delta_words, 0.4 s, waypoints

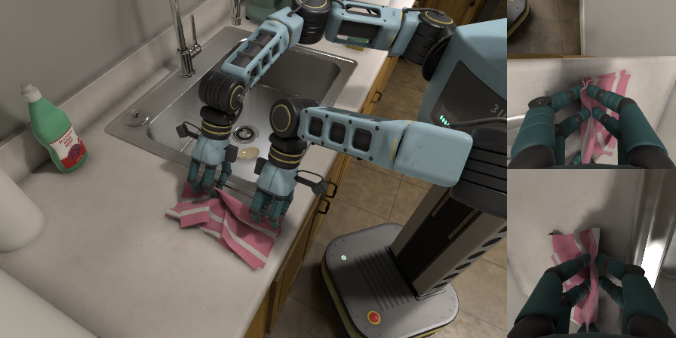R -105 582 420, -21 90 -37, 43 43 79, 0, tips 18 -6 131, 19 10 131, -19 16 129, -19 2 128. L 26 577 342, -20 90 -38, -43 -43 -79, 0, tips 18 0 128, 19 -16 129, -19 -7 129, -19 8 129. Camera 775, 0 77 64, 100 0 0

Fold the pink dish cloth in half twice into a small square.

R right 1 down 2 away 1 tipaway 0 open 35t501480499i500515500m500508502r500472503 L right 1 down 1 tipaway 0 open 32t500526503i500492503m500482502r500518502
